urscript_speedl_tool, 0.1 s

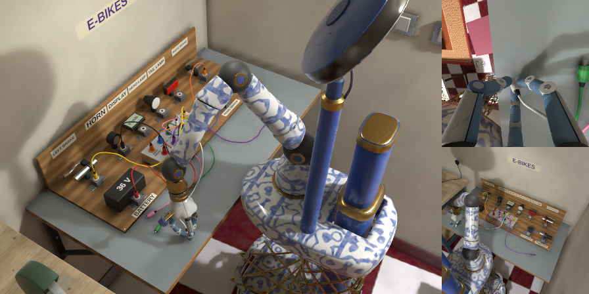R -122 1358 925, 12 96 -25, -42 28 87, 10, tips 0 -15 145, 10 5 145, -11 6 145. Base. Camera 1387, -1 72 69, 100 1 0

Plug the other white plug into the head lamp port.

speedl(in_tool([-0.003, 0.002, -0.067, 0.00, 0.00, 0.00]), a=5)
rq_move(255)
set_thumb([0.000, 0.010, -0.003])
set_index([-0.014, -0.007, -0.011])
set_middle([0.020, -0.012, -0.015])
set_base([0.000, 0.000, 0.00])
